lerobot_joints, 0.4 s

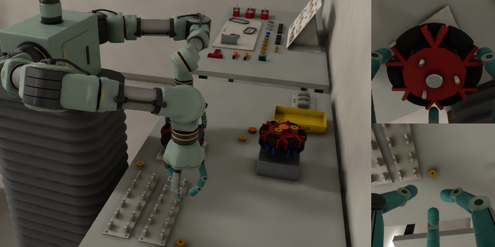R joints 114 42 -123 83 -97 91 -139, 558 -315 999, 0 0 -100, 83 -56 0, 34, tips 0 -34 147, 18 10 147, -18 11 147. L joints 90 30 -95 118 -126 104 -32, 419 100 922, 0 0 -100, 6 -100 0, 131, tips 0 75 147, 63 -36 147, -64 -35 146. Torso joints 364. Base. Camera 804 -1086 1651, -26 83 -50, 95 32 2
{"right_j1.pos": 114.2, "right_j2.pos": 42.0, "right_j3.pos": -122.9, "right_j4.pos": 83.3, "right_j5.pos": -97.2, "right_j6.pos": 91.3, "right_j7.pos": -139.0, "right_grip.pos": 24, "right_thumb_x.pos": 0.0, "right_thumb_y.pos": -34.2, "right_thumb_z.pos": 147.2, "right_index_x.pos": 17.8, "right_index_y.pos": 10.2, "right_index_z.pos": 146.5, "right_middle_x.pos": -17.7, "right_middle_y.pos": 10.6, "right_middle_z.pos": 146.9, "left_j1.pos": 89.6, "left_j2.pos": 30.2, "left_j3.pos": -95.0, "left_j4.pos": 117.6, "left_j5.pos": -125.5, "left_j6.pos": 103.6, "left_j7.pos": -31.7, "left_grip.pos": 92, "left_thumb_x.pos": 0.0, "left_thumb_y.pos": 75.2, "left_thumb_z.pos": 146.8, "left_index_x.pos": 63.0, "left_index_y.pos": -35.9, "left_index_z.pos": 146.7, "left_middle_x.pos": -63.6, "left_middle_y.pos": -35.4, "left_middle_z.pos": 146.3, "t1.pos": 364.4, "forward.pos": 0.0, "left.pos": 0.0, "turn_left.pos": 0.0}

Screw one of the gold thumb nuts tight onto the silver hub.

{"right_j1.pos": 113.0, "right_j2.pos": 42.2, "right_j3.pos": -122.9, "right_j4.pos": 83.5, "right_j5.pos": -97.5, "right_j6.pos": 90.0, "right_j7.pos": -139.8, "right_grip.pos": 27, "right_thumb_x.pos": 0.0, "right_thumb_y.pos": -27.2, "right_thumb_z.pos": 146.2, "right_index_x.pos": 23.8, "right_index_y.pos": 13.2, "right_index_z.pos": 146.5, "right_middle_x.pos": -23.7, "right_middle_y.pos": 13.6, "right_middle_z.pos": 146.9, "left_j1.pos": 90.6, "left_j2.pos": 30.3, "left_j3.pos": -94.5, "left_j4.pos": 117.6, "left_j5.pos": -124.6, "left_j6.pos": 104.2, "left_j7.pos": -32.0, "left_grip.pos": 78, "left_thumb_x.pos": 0.0, "left_thumb_y.pos": 60.9, "left_thumb_z.pos": 146.9, "left_index_x.pos": 55.6, "left_index_y.pos": -31.8, "left_index_z.pos": 146.6, "left_middle_x.pos": -54.3, "left_middle_y.pos": -31.5, "left_middle_z.pos": 146.7, "t1.pos": 364.4, "forward.pos": 0.0, "left.pos": -0.1, "turn_left.pos": 0.0}
